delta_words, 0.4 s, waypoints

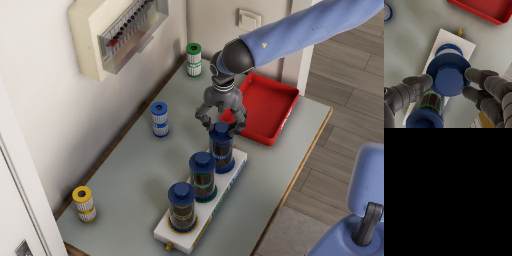R 69 1383 1140, -1 100 1, 99 1 -14, 46, tips 0 -35 176, 15 34 178, -15 34 178. Camera 2472, -1 77 63, 100 1 0

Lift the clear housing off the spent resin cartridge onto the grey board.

R away 2 cw 46t500501500i500499500m500500500
